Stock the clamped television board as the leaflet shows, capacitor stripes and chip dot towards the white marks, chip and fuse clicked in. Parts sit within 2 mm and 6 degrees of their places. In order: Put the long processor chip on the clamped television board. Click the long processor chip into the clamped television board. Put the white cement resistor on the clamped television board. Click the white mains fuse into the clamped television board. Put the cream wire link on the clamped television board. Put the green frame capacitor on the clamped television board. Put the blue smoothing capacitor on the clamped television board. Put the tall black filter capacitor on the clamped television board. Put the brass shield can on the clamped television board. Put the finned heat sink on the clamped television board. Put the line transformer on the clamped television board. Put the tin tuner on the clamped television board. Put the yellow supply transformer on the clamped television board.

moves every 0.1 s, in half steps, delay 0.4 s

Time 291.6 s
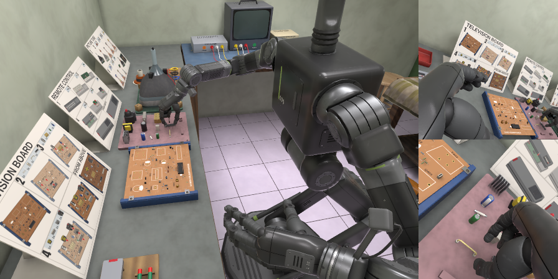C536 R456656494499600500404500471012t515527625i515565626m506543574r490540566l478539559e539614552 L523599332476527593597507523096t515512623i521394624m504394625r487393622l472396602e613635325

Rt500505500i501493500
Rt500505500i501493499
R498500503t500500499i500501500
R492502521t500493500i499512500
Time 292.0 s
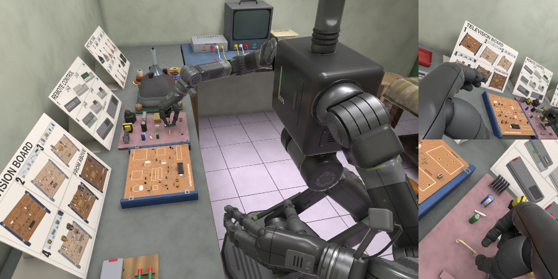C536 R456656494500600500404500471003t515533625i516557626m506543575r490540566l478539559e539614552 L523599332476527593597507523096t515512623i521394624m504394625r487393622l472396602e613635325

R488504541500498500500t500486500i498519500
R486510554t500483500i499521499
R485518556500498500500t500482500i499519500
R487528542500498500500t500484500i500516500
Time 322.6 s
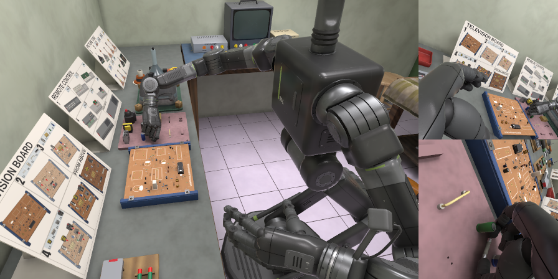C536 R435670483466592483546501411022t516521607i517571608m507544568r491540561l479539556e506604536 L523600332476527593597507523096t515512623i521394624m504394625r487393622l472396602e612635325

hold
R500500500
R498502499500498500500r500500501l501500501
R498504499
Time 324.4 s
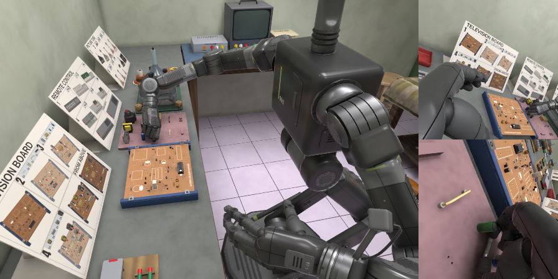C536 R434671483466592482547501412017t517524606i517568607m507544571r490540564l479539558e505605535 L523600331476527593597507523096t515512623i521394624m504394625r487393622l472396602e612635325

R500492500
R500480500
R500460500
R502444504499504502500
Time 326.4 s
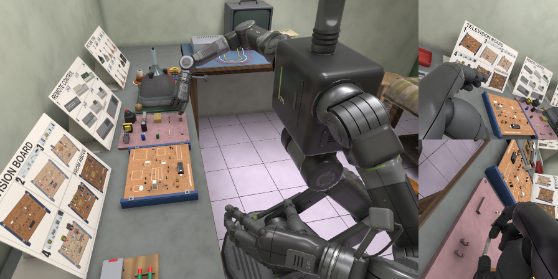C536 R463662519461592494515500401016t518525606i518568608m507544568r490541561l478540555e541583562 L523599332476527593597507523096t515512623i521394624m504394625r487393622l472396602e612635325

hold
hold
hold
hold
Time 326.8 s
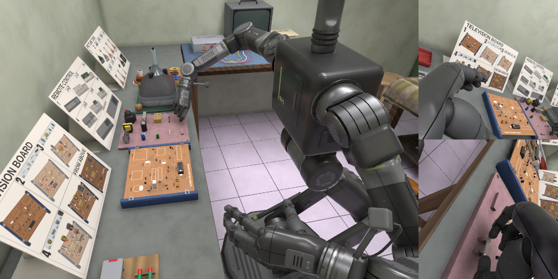C536 R463667520461592494514500401016t518525606i518568608m507544568r490541561l478540555e540585561 L523599332476527593597507523096t515512623i521394624m504394625r487393622l472396602e612635325

hold
R495500497
hold
hold
R498498499
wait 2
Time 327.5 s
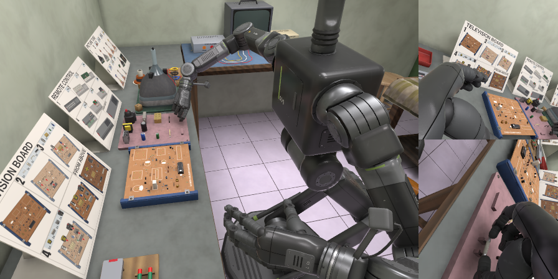C536 R463667519461592494514500401016t518525606i518568608m507544568r490541561l478540555e540585561 L523599332476527593597507523096t515512623i521394624m504394625r487393622l472396602e612635325

R500502497
R500506497
hold
R500506500
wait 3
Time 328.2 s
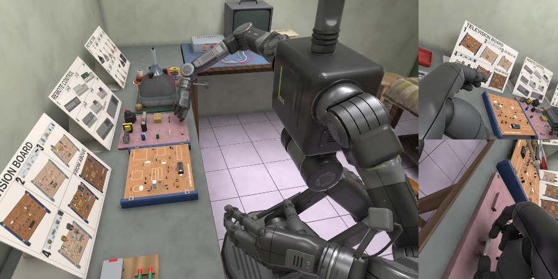C536 R463668519461592494514500401016t518525606i518568607m507544568r490541561l478540555e540585561 L523599332476527593597507523096t515512623i521394624m504394625r487393622l472396602e612635325

R496506499t500501499i500497500
R496508499t500501500i500499500
Rt500499500i500501500
R497504500t500498500
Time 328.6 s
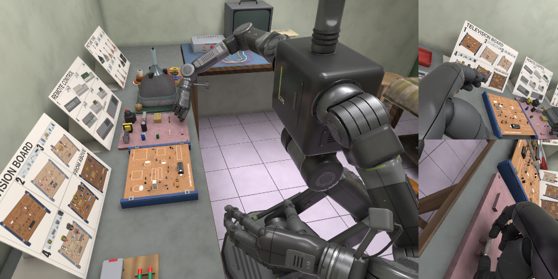C536 R463668519461592494514500401016t518525606i518568607m507544568r490541561l478540555e540585561 L523599332476527593597507523096t515512623i521394624m504394625r487393622l472396602e612635325

R497494500t500497500i500502500
R497484500i500503500
R498478499t499497500i499504500m500500501r500500501l500500501
R498478499m500500503r500500502l500500502
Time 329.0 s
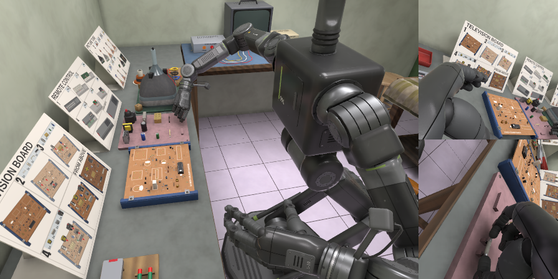C536 R463669519462592494514500401017t518525606i518569607m507544568r490541561l478540555e539586561 L523599332476527593597507523096t515512623i521394624m504394625r487393622l472396602e612635324

R498484499m500500504r500499503
Rm500500504r500499503l500500502
Rm500500503r500500502
Rr500500502
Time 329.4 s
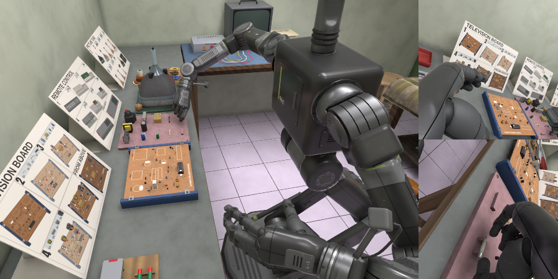C536 R463666519461592494514500401022t517521606i517572607m507544569r490541561l478540556e540584562 L523599332476527593597507523096t515512623i521394624m504394625r487393622l472396602e612635325

Rl500499501
R498496499500492497500t500506500i500495500l501499502
R497492500500476493500t501511500i501489500
R496488499504460488500t500506499i501495499r500500499l501500500
R494486498505452486500t500498500i500499500r500500501l500499500
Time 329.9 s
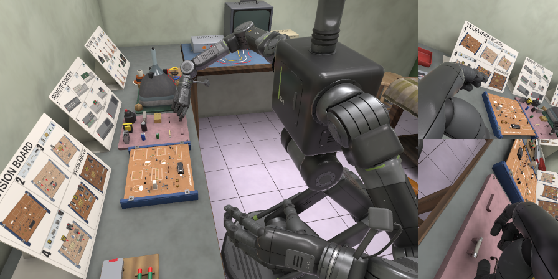C536 R463664519461592494514500401023t517520606i517573607m507544574r490541565l478540558e541584562 L523599332476527593597507523096t515512623i521394624m504394625r487393622l472396602e612635325

R496486499508446486500t500498500i500497500
R496484499510442485500t500500501i500496501r500500501
R497484498511438484500t500503500e433518463
R498486496513436485500t500504500l500501500
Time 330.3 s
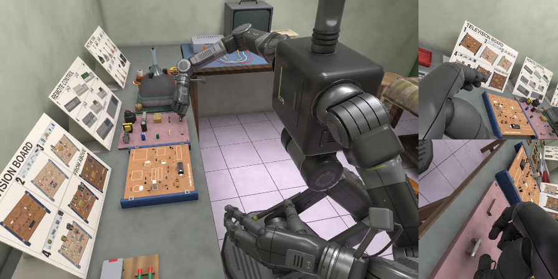C536 R463663519466594490528499404011t517528606i518565607m507544574r490540566l479539560e537587560 L523599332476527593597507523096t515512623i521394624m504394625r487393622l472396602e612635325

R500492497515436486500t501504499i501496499r500500499
R503500495518436488500t501512495i502488494m500500498r500500497l501501498
R503506495519434491500t500502500i500501500m500500501r499500500l501500500
R502510494517436493500i499504501r500500501
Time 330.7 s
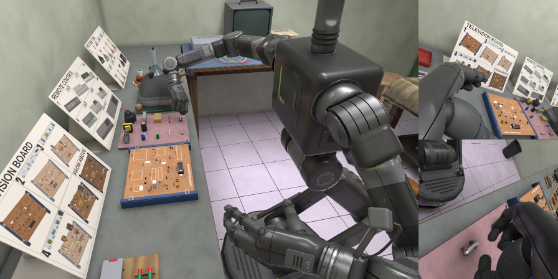C536 R463660519484597484568500426011t517528606i518563608m507544574r490540566l479538560e522592552 L523599332476527593597507523096t515512623i521394624m504394625r487393622l472396602e612635325

R501512496519440494500i499507503
R501514496518442495500e469500471
R500512497516448499500
R500510497514454500500
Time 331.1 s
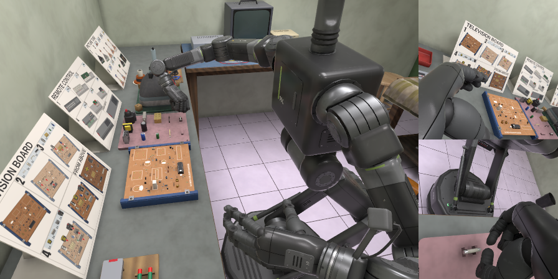C536 R464660519496600491593500463001t518535604i519558606m507544573r490540565l479539559e511595545 L523600332476527593597507523096t515512623i521394624m504394625r487393622l472396602e613635325

R501508498512466501500
hold
hold
R500500500500500500500
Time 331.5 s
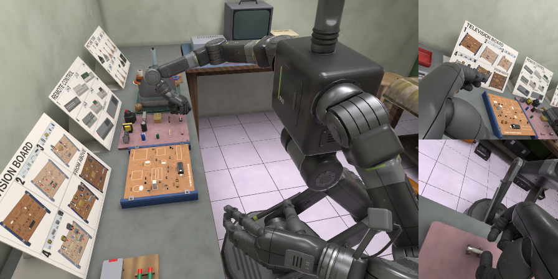C536 R464663519500600502600500501006t517532606i518562607m507544575r490540566l479539559e506595540 L523600332476527593597507523096t515512623i521394624m504394625r487393622l472396602e613635325

hold
hold
R499508502
R501516506
R501522506
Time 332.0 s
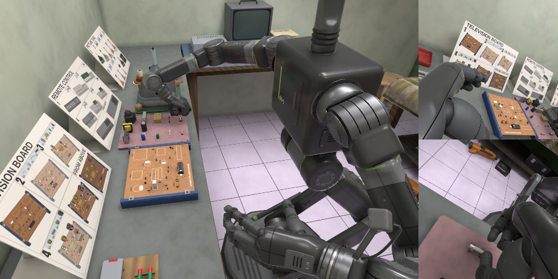C536 R465664518499600505599500512006t517532606i518562607m507544575r490540566l479539559e506595539 L523600332476527593597507523096t515512623i521394624m504394625r487393622l472396602e613635325

R499522502
R498518499
R500512500
hold
hold
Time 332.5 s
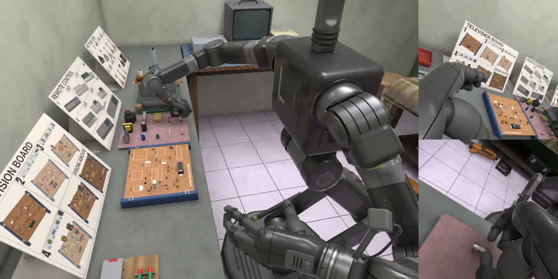C536 R465667519499600505599500512006t517532606i518562607m507544575r490540566l479539559e506596539 L523600332476527593597507523096t515512623i521394624m504394625r487393622l472396602e613635325

hold
hold
hold
hold
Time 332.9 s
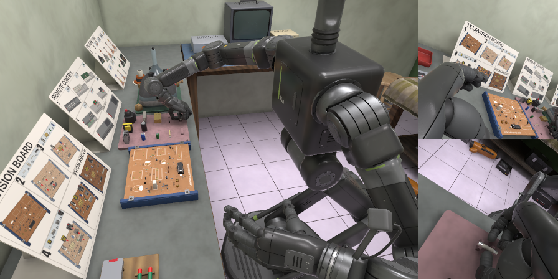C536 R465669519499600505599500512006t517532606i518562607m507544575r490540566l479539559e506598538 L523600332476527593597507523096t515512623i521394624m504394625r487393622l472396602e613635325

hold
Rt500505500i500495500
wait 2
Ri500495500
Rt500501500
Rt500501500i500495500
Rt500502500i500496500
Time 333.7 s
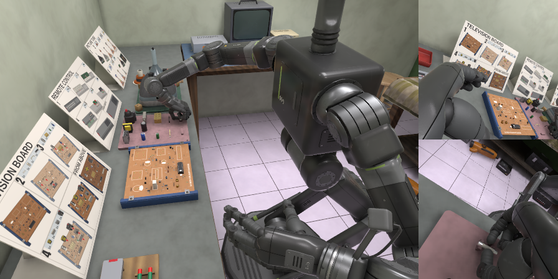C536 R465669519499600505599500512000t517536606i518558608m507544575r490540566l479539559e506598538 L523600332476527593597507523096t515512623i521394624m504394625r487393622l472396602e613635325

Rt500499499i500499499
Rt501501498i501498498m500500498r500500498l500500499
Rt501502498i501497498m500500497r500500497l500500497
Rt501504498
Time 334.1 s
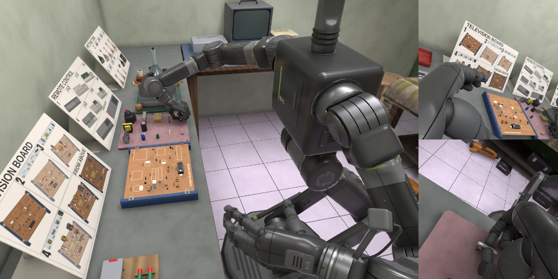C536 R465669519499600505599500512000t517537607i519554608m507544575r490540566l479539559e506598538 L523600332476527593597507523096t515512623i521394624m504394625r487393622l472396602e613635325

Rt500503499m500500497r500500497
Ri500496498m500500497r500500497l501500498
Rm500500497l501501498
Rm500500497r500500497l500501498
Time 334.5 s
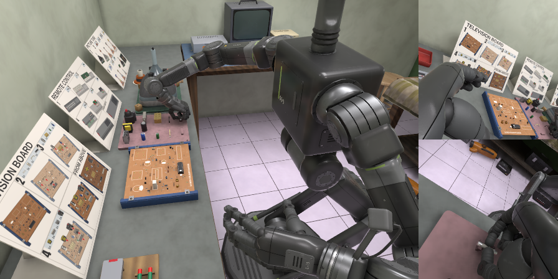C536 R465669519499600505599500512000t518537605i519553608m507544572r490540564l479539557e506598538 L523600332476527593597507523096t515512623i521394624m504394625r487393622l472396602e613635325

R500496500t500504499m500500497l500500498
R500486500t500506498i501494496m500500497r499501497l500500498
R500474497m500500497l500501498
R501458484i502493496m500500497e495478504
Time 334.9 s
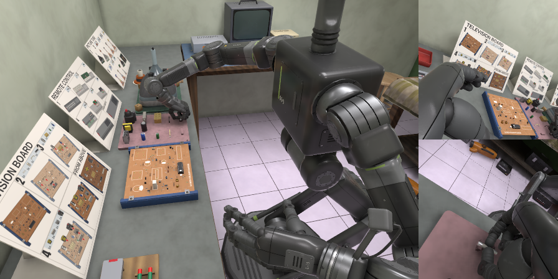C536 R465669519499600505599500512000t518537605i519553608m507544568r491540561l479540555e506598538 L523600332476527593597507523096t515512623i521394624m504394625r487393622l472396602e613635325

R504452463503500500500t501506497r500501498l500501498e487466498
R504456432507500500500m500501498e473462483
R506472404510500500500r500501499l500501499e462474464
R506486387510500500500e454482448
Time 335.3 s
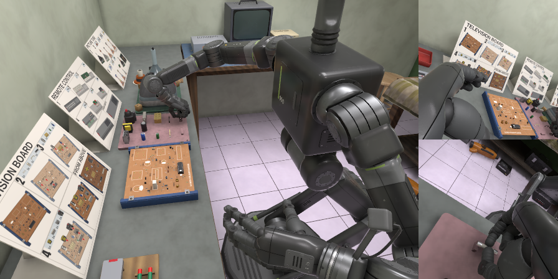C536 R465665518499600505599500512000t517538606i519553608m507544565r490541558l478541552e506595539 L523600332476527593597507523096t515512623i521394624m504394625r487393622l472396602e613635325

R508494381509500501500r500502499e452492439
R508500381509500501500e451490431
R510498382509500501500e452494422
R508498384509500501500e455502417
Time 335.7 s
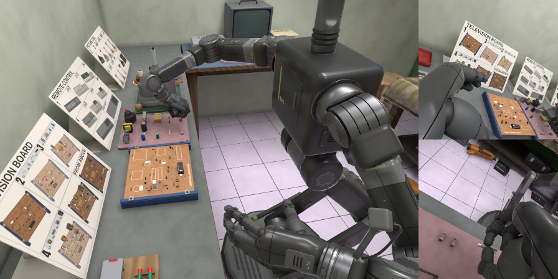C536 R466658501499599511599500512000t518538606i521553608m507545563r490542556l478542551e499589533 L523599332476527593597507523096t515512623i521394624m504394625r487393622l472396602e613635325

R508498381507500500500e460510411
R508500381507500500500e465512404
R508498381509500501500e470512396
R510500382509500501500e478520392
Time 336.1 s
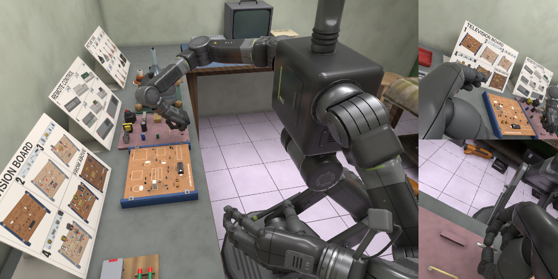C536 R468658477497598518599500512000t518538606i521553608m507545563r490543556l478542551e489589518 L523600331476527593597507523096t515512623i521394624m504394625r487393622l472396602e612635325

R510500382509500501500
R510500382509500501500
R510500382508500503500
R509500386508500503500
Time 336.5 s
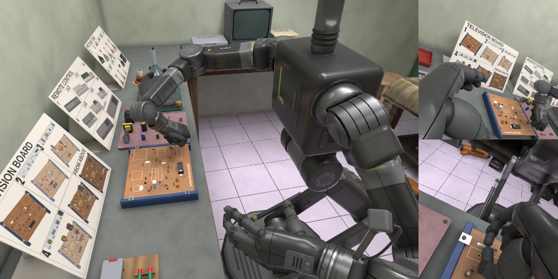C536 R469658453497597524599500512000t518538606i521553608m507545563r490543556l478542551e483592497 L523600331476527593597507523096t515512623i521394624m504394625r487393622l472396602e612635325

R508500391508500503500t501506497i499492495
R508502405506500502500e527500377
R506506421506500502500
R502512445
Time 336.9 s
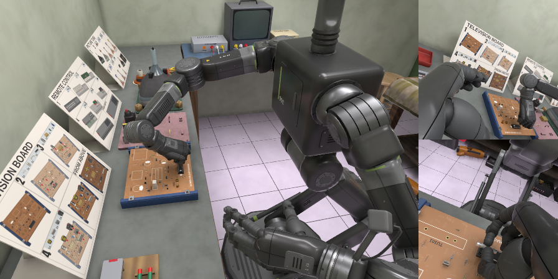C536 R471658429496595531599500512000t518538606i521553608m507545563r490543556l478542551e483595472 L523600331476527593597507523096t515512623i521394624m504394625r487393622l472396602e612635325

R504516466502498501500
R501512488
R500504497
hold
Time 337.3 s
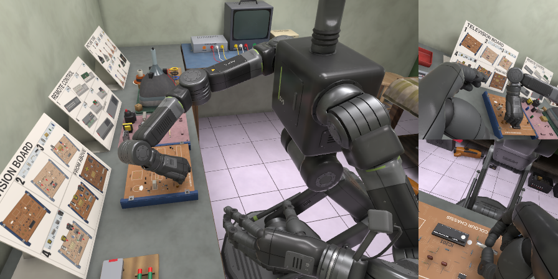C536 R472660412496593535599500512000t518537606i519553608m507545563r490543556l478542551e490596450 L523600331476527593597507523096t515512623i521394624m504394625r487393622l472396602e613635325

hold
hold
R499504504504494501500
R500508507509486501500
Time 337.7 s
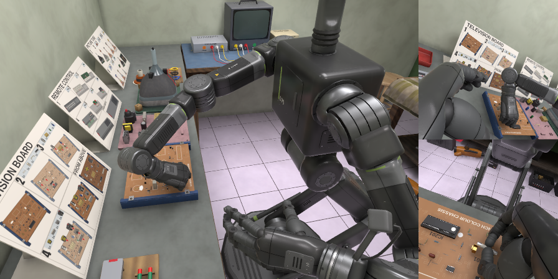C536 R472661410495593535599500513000t518537606i519553608m507545563r490543556l478542551e492597446 L523600331476527593597507523096t515512623i521394624m504394625r487393622l472396602e613635325

R503510507
R502508504
R499506504
R499504502
R500502497
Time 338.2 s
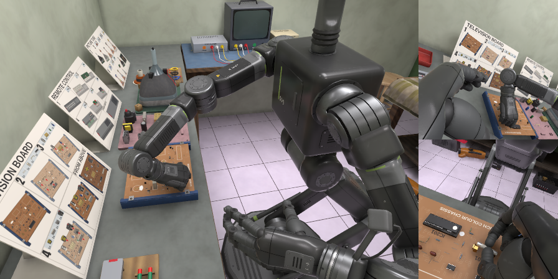C536 R472663411493592539598500518000t518537606i519553608m507545563r490543556l478542551e494598443 L523600331476527593597507523096t515512623i521394624m504394625r487393622l472396602e613635325

R502502494
hold
hold
hold
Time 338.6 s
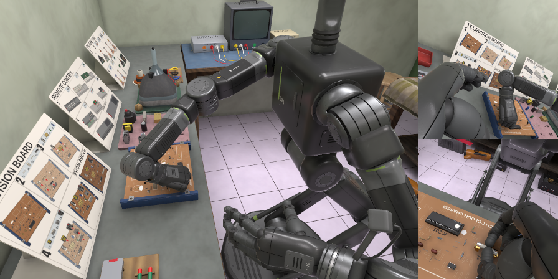C536 R472664411492592539598500519000t518537606i519553608m507545563r490543556l478542551e494598443 L523600331476527593597507523096t515512623i521394624m504394625r487393622l472396602e613635325

R501502498496498499500t501510495i502490493
R500504500487498498500t501512494i503489492
R500506500481498496500i503488492
R500508503479500495500
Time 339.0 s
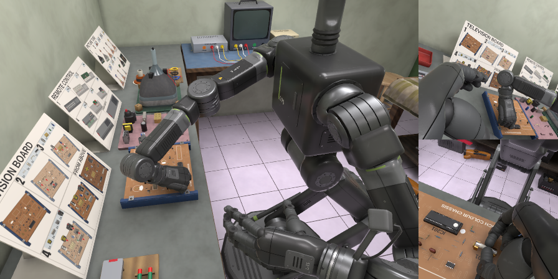C536 R472664411492592539598500519000t519537606i519553608m507545563r490543556l478542551e495599441 L523600331476527593597507523096t515512623i521394624m504394625r487393622l472396602e612635325

R500512503482500497500i503488492
R500514503485500497500
R500512503490500498500
R499512502
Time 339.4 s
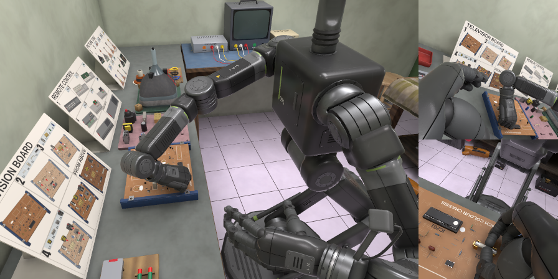C536 R472665410493595531598501520000t519537606i519553608m507545563r490543556l478542551e491598448 L523600331476527593597507523096t515512623i521394624m504394625r487393622l472396602e613635325

hold
hold
hold
R499504502t499506498i501494497
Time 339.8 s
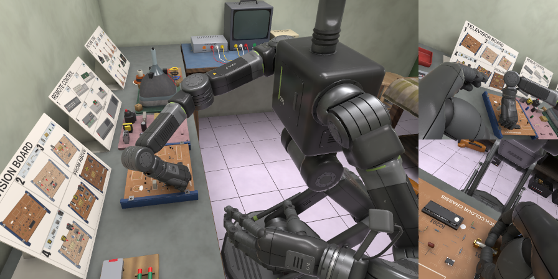C536 R472666410494597522598501520000t519537606i519553607m507545563r490543556l478542551e489599453 L523600331476526593597507523096t515512623i521394624m504394625r487393622l472396602e613635325

R500498503t500500501i500499500
R500496500t500499500i500501500
R500496500t500498500i500502500
Rt500497499i500502499
R500494503t500496500i500503500
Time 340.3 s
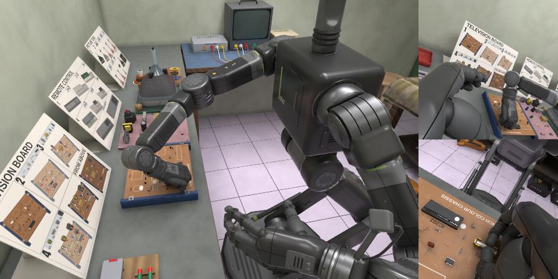C536 R472666410494597522598501520000t519537606i519553607m507545563r490543556l478542551e489599453 L523600331476526593597507523096t515512623i521394624m504394625r487393622l472396602e613635325

R501484506500502500500t499495500i499507500m500499504r500498504l501498502
R499472509500508500500t499498501m500499506r500499503l500499502
R495474521500520500500r500498507l501498506e483484535
R493484531498534499500t499500500m499500506r500500504l500500504e479490554
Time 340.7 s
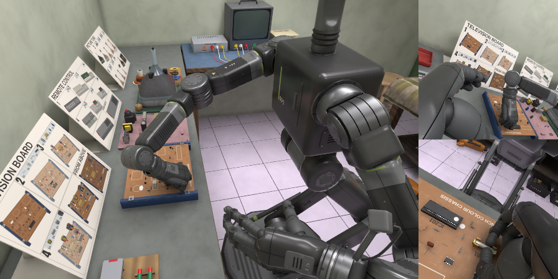C536 R472665410495597522598501520000t519535606i519555607m507545563r490543556l478542551e489599453 L523600331476526593597507523096t515512623i521394624m504394625r487393622l472396602e613635325

R490492542498544499500m499500506r500500504l500499502
R488494545498550499500r500500502l500500502
R487496550498554499500r500500502
R487496550497556500500m500500501
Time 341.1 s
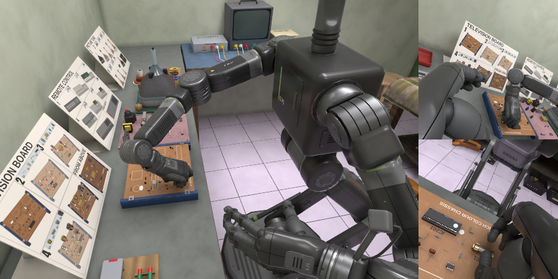C536 R472661412496597522599501511006t519532606i518562607m507544568r490541561l479540555e486596460 L523600331476526593597507523096t515512623i521394624m504394625r487393622l472396602e613635325

R486498554497560500500r500499501l500500502e496502603
R487498557498562499500r500499501
R485498560498566499500
R486498561497566500500r500499501
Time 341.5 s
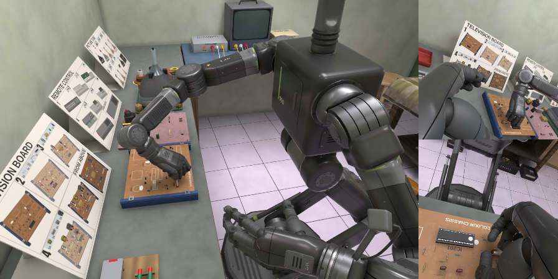C536 R470660421505598521597501475006t518532606i518562607m506544574r490541564l478540558e483598478 L523600331476526593597507523096t515512623i521394624m504394625r487393622l472396602e613635325

R485500563499566502500l501499500
R487500564499568502500r500500501e535494610
R487500564497570500500e542490608
R486498566497572500500
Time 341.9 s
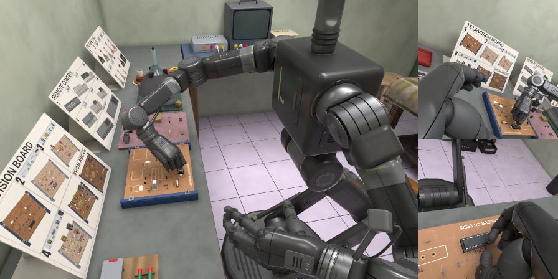C536 R467660432513598516576501436006t518532606i518562607m506544574r490541565l478540559e485598501 L523600331476527593597507523096t515512623i521394624m504394625r487393622l472396602e613635325

R486500566499572502500
R485498567500572503500
R486498566499572502500
R486500566499572502500
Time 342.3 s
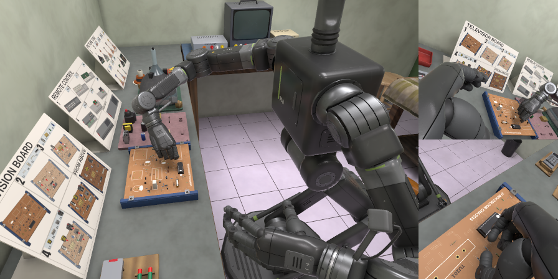C536 R465660445517598508538501407006t518532606i518562607m506544574r490540566l479539559e493597522 L523600331476526593597507523096t515512623i521394624m504394625r487393622l472396602e613635325

R488500565499570502500e561474567
R487500564500568503500e558468560
R486498561502568501500
R489500558502566501500
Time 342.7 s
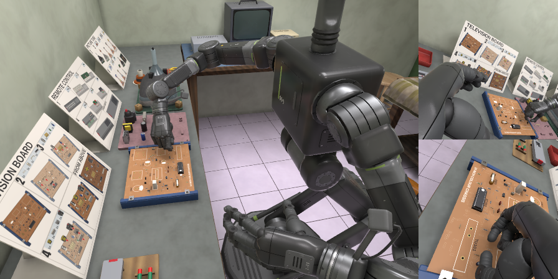C536 R462660457517598498488501401006t518532606i518562607m506544574r490540566l479539559e506594539 L523600331476526593597507523096t515512623i521394624m504394625r487393622l472396602e613635325

R488498555502564501500
R489502554502562501500
R489502554500560500500
R489504551500558500500
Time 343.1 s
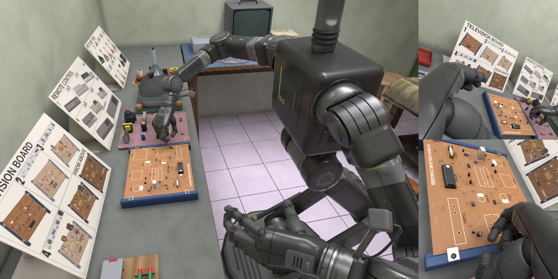C536 R459660469514599492448501415006t518532606i518562607m506544574r490540566l479539559e514590548 L523600332476527593597507523096t515512623i521394624m504394625r487393622l472396602e612635325

R489504546502554501500
R489506544502552501500
R491512538503546500500
R490516532503540500500
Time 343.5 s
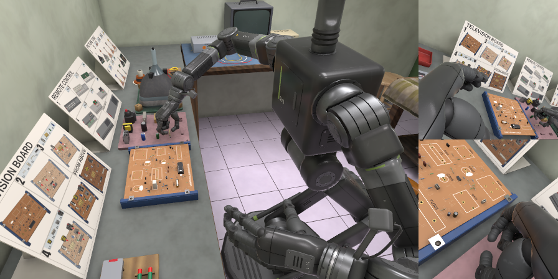C536 R457660481508599487414500449006t518532606i518562607m506544574r490540566l479539559e524587555 L523599332476527593597507523096t515512623i521394624m504394625r487393622l472396602e612635325

R495512518502524501500
hold
hold
R498500499
